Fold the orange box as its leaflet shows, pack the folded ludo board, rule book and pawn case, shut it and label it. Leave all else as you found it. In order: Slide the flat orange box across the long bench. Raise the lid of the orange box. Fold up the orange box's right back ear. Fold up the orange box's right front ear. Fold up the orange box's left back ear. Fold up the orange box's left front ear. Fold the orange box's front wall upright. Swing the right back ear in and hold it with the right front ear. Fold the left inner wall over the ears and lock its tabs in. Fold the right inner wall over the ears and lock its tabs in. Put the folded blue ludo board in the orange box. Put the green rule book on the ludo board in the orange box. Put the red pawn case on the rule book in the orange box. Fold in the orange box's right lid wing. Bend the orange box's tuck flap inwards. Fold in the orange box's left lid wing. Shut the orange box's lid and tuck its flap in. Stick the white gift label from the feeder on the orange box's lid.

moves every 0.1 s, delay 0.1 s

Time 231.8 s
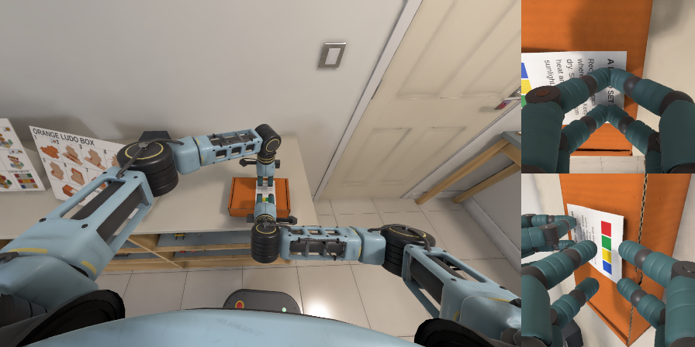C551 R505637324503564577498577436017t519484631i519516631m481516631r481484631e579601276 L506641351501600500504500600000t518507629i519497629m481495630r481504630e445568308 E504552

hold
R506495486499500500500
R515490475498500500500 L500502499
R532485478494500500500 L500497499
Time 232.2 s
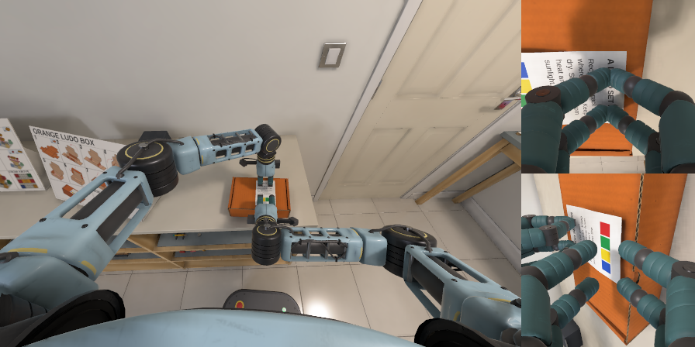C551 R507635320503565576498576435017t519484631i519516631m481516631r481484631e582601275 L506641351501600500504500600000t518507629i519497629m481495630r481504630e445568308 E504552

R547482490491501500500e546481492 L500491497
R558481500489501500500 L500489487
R562480504488501500500 L499490475
R562480505487500500500 L498496470e483496501
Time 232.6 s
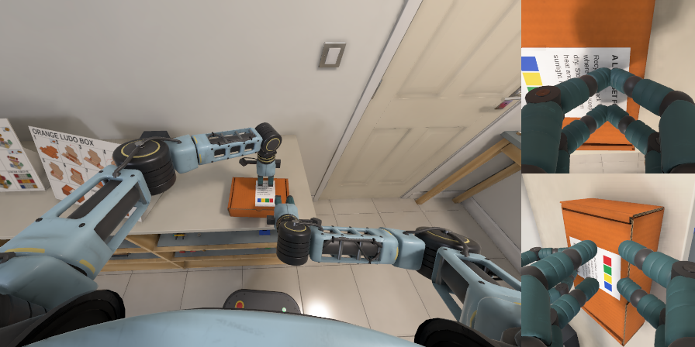C552 R524630318503573568497568427017t519484631i519516631m481516631r481484631e598593270 L506638347500600500504500600000t518507629i519497629m481495630r481505630e442566308 E504552

R562479506487500500500 L498503472e487497500
R562479506487500500500 L498508482e494503499
R559480506489500500500 L499511491e500505499
R541486504492501500500 L500510497t500487494i500519489m500521488r500479488
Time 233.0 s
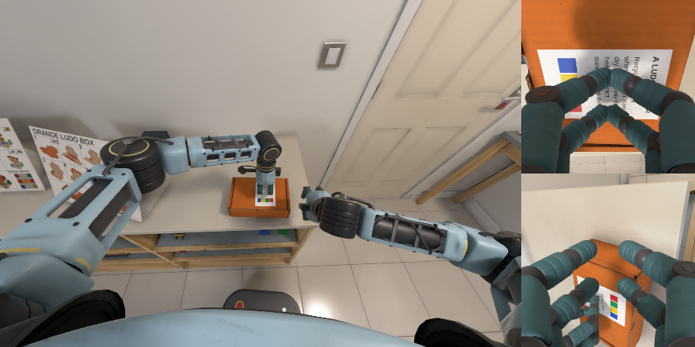C551 R546623320502583556497556417017t519484631i519516631m481516631r481484631e616578261 L506640341500600500504500600000t518507629i519497629m481495630r481505630e438566308 E504552

R521492502 Lt500494498i500510495m500511495r500489495
L499498499t501500500i500500499m500502499r500498499
L498492497m500502499r500499499
R499500500500500500500 L498489486t500492496i500512493m500513493r500487493
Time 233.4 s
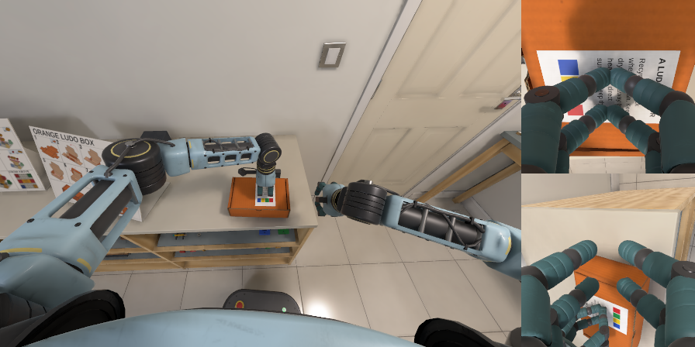C551 R551621321502585553496553415017t519484631i519516631m481515631r481484631e619574258 L506640341500600500504500600000t519508630i519495630m481493630r481506630e439566308 E504552

L498490474t500484492i500523486m500524485r500476485
L498496470t500482490i500527482m500528481r500472481
L498503473t500482490
L499509483m500528482
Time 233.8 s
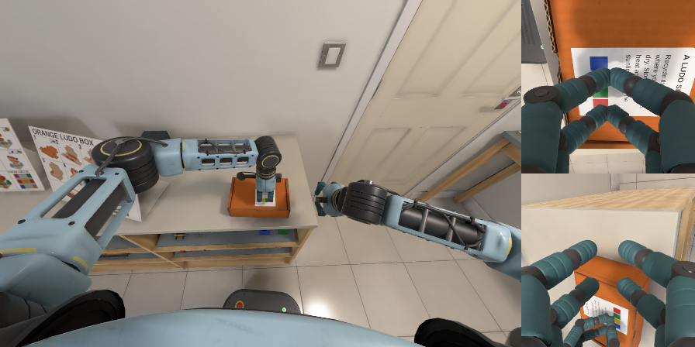C551 R551621321502585553496553415017t519484631i519516631m481515631r481484631e619574258 L505638333500600501504499600000t519506629i519496629m481495630r481504630e435566308 E504552

L499512492r500472482
L499510497t500485492i500523486m500524485r500476485
Lt500491496i500514493m500515492r500485492
L499495498t500498499i500504498m500506497r500495497
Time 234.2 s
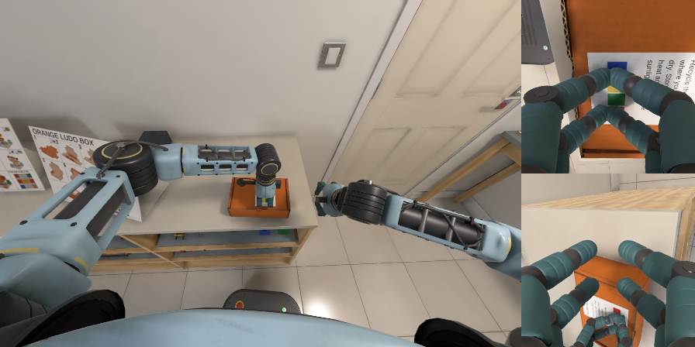C551 R551621321502585553496553415017t519484631i519516631m481515631r481484631e619574258 L505641330500600500504500600000t519506629i519496629m481494630r481505630e434567308 E504552

L499488499t500501500i500500499m500501499r500499499
L500487500t500501500i500500499m500501499r500499499
hold
Li500501500
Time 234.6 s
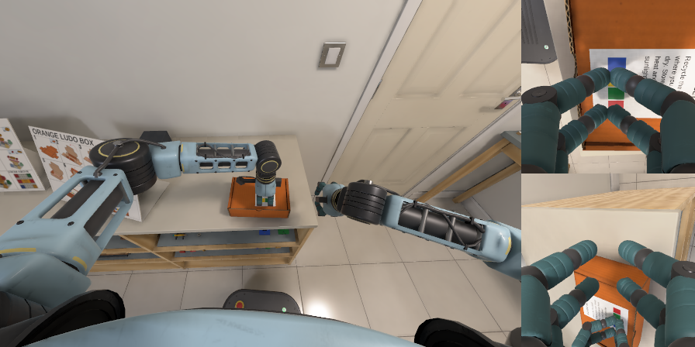C551 R551621321502585553496553415017t519484631i519516631m481515631r481484631e619574258 L505638330500600500504500600000t519509630i519494629m481493630r481506630e434566308 E504552

Lt500492496i500512494m500512493r500488493
L499499499t500485492i500522486m500523485r500478485
Lt500485492i500522485m500523485r500477485
Lt500492497i500513493m500513493r500487493
Lt500499500i500503499m500503499r500497499
L498500499t500502501i500498501m500499501r500501501
Lt500502500m500499500r500501500
hold
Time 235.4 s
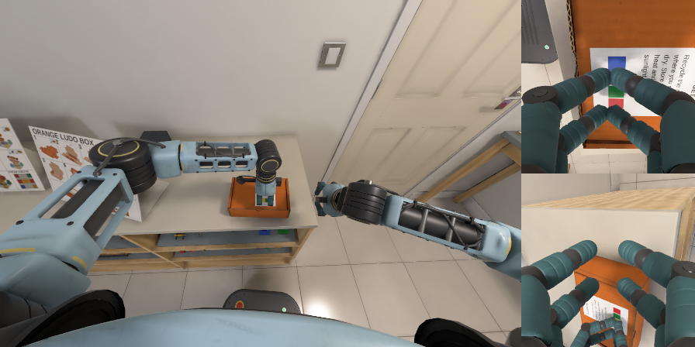C551 R551621321502585553496553415017t519484631i519516631m481515631r481484631e619574258 L505638330500600500504500600000t519508630i519495629m481493629r481506629e434566308 E504552

Lt500497498i500505497m500505497r500495497
Lt500488494i500516490m500517490r500484490
Lt500482490i500525482m500525482r500475482
Lt500489495i500516490m500517490r500483490
Lt500496499i500507497m500507497r500493497
Lt500503501i500497501m500497501r500503501
Lt500503501i500497501r500503501
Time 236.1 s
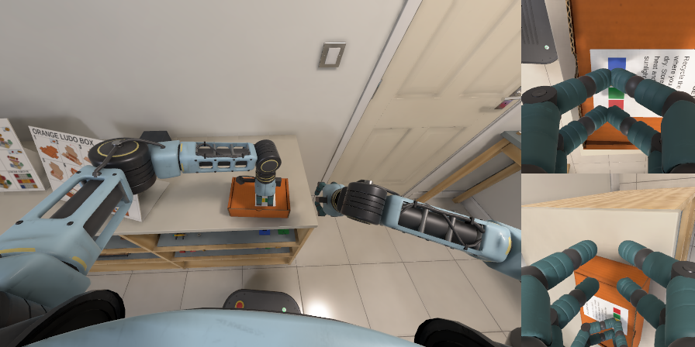C551 R551621321502585553496553415017t519484631i519516631m481515631r481484631e619574258 L505638330500600500504500600000t519508629i519496628m481493628r481506628e433566308 E504552

Li500498501
Lt500494498i500508496m500507496r500493496
Lt500486494i500520489m500520489r500481489
Lt500482490i500525483m500525483r500475483
Lt500489494i500517490m500517490r500483490
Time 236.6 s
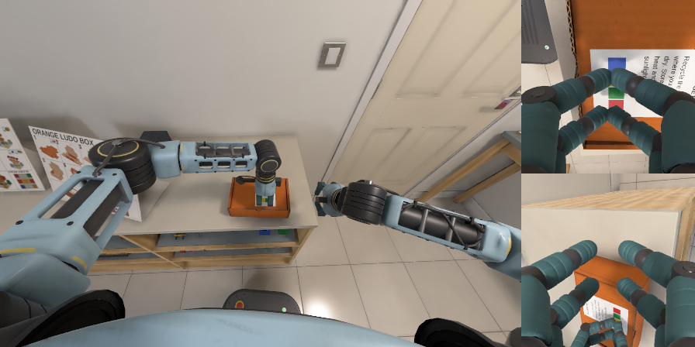C551 R551621321502585553496553415017t519484631i519516631m481515631r481484631e619574258 L505638330500600500504500600000t519507628i519497628m481495627r481505627e433566308 E504552

Lt500495498i500507496m500507496r500493496
Lt500502501i500498501m500497501r500502501
Lt500503501i500497501m500497501r500503501
Lm500498502
Lt500498499i500503499m500503499r500498499
Lt500489495i500515492m500515492r500485492
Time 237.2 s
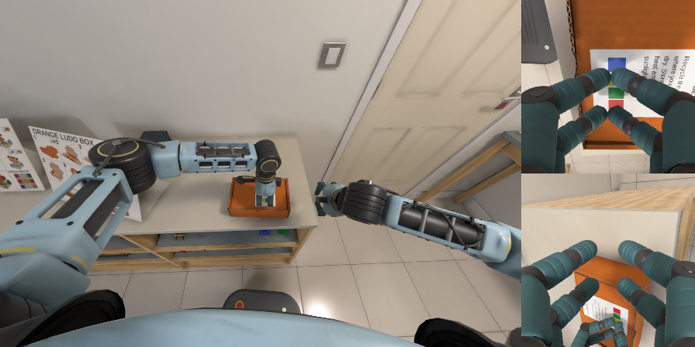C551 R551621321502585553496553415017t519484631i519516631m481515631r481484631e619574258 L505638330500600500504500600000t519510629i519494629m481492628r481508628e433566308 E504552

Lt500482491i500525484m500526484r500474484
Lt500485492i500521486m500522486r500478486
Lt500492497i500512493m500513494r500488494
Rt500492500i500509500m500509500r500491499 L499494500t500496498i500507496m500508496r500492496
Rt500480500i500521500m500521500r500480499 L498478503t500508501i500493501m500494501r500506501
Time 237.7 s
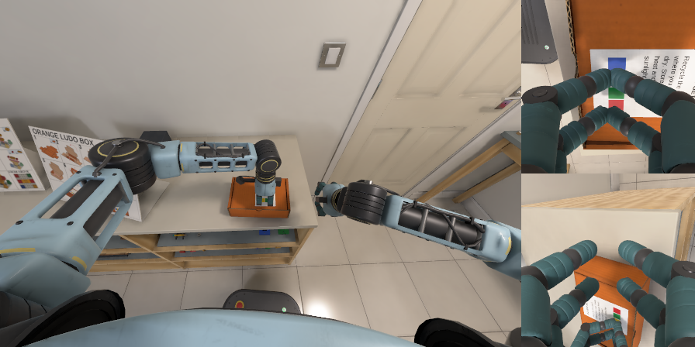C551 R551621321502585553496553415017t519483631i519516631m481516631r481484631e619574258 L505638330500600500504500600000t519507629i519497628m481494628r481505627e433566308 E504552

Rt500480500i500520500m500521500r500480500 L493464507t500526503i500472504m500473504r500528504
Ri500514500 L482460510t500532502i500462503m500463503r500538503e484478501
Rm500507500 L470464512t500526501r500531502
L459472512t500512500i500483500m500484500r500517500
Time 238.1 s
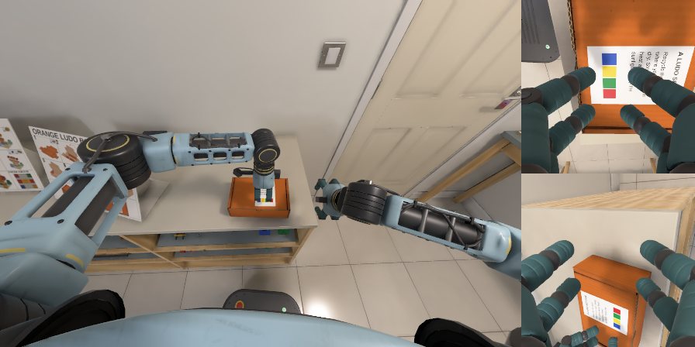C551 R551621321502585553496553415056t519464631i519535631m481535631r481465631e618574258 L503628332500600500504500600038t519530632i519475631m481474632r481526631e431562308 E504552

L454477513t500503500i500494500r500505500
L452480513t500499500i500499500m500500499
L451481513m500501500r500499500
L452481513i500501500m500502500r500498500
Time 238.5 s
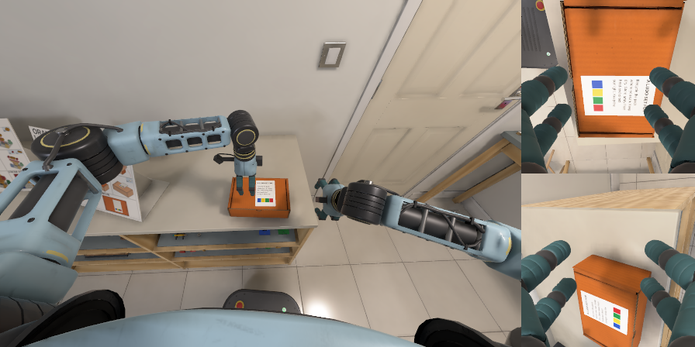C551 R551621321502585553496553415060t519462631i519538631m481538631r481463631e619574258 L486619338500600500504500600065t519541631i519459631m481459631r481542631e416556304 E504552

L456482512t500499500
L471488507t500499500i500501500
Lt500499500i500501500m500501500r500499500
Lt500499500i500501500r500499500
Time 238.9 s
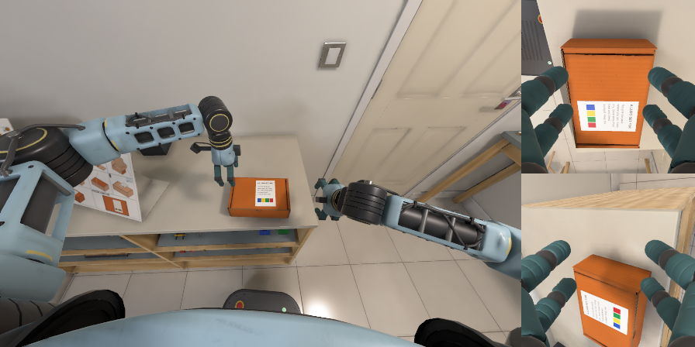C551 R551621321502585553496553415060t519462631i519538631m481538631r481463631e619574258 L473614342501600500504500600063t519540631i519460631m481460631r481540631e408554301 E504552

Li500501500m500501500
Lt500499500i500502500m500502500r500498500
hold
hold
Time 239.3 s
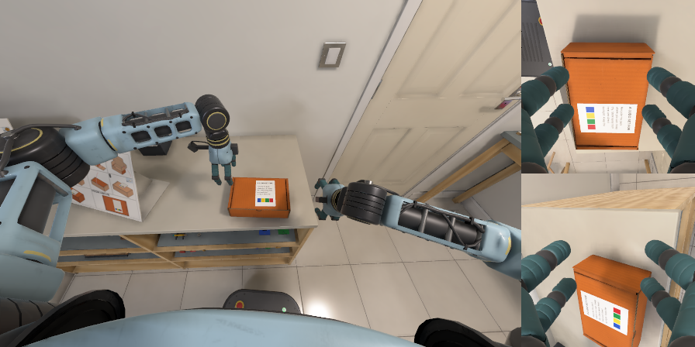C551 R551621321502585553496553415060t519462631i519538631m481538631r481463631e619574258 L473614342500600500504500600061t519539631i519461631m481461631r481539631e408554301 E504552

hold
hold
hold
hold
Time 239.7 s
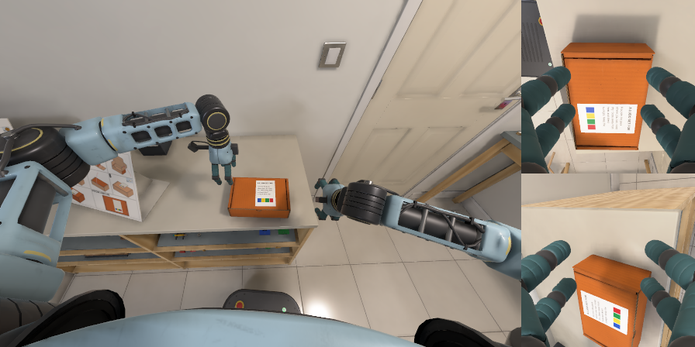C551 R551621321502585553496553415060t519462631i519538631m481538631r481463631e619574258 L473614342500600500504500600060t519539631i519462631m481462631r481538631e408554301 E504552

hold
hold
hold
hold
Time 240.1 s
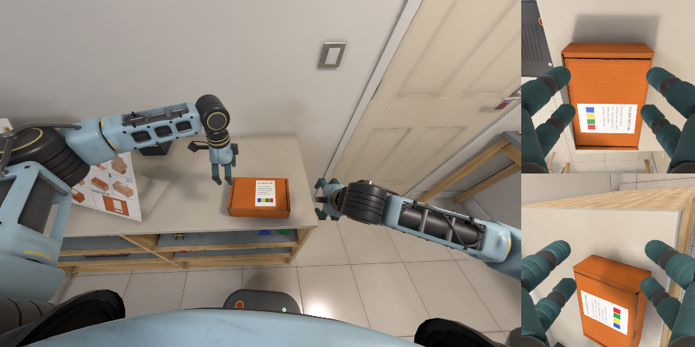C551 R551621321502585553496553415060t519462631i519538631m481538631r481463631e619574258 L473614342500600500504500600060t519539631i519462631m481462631r481538631e408554301 E504552

done
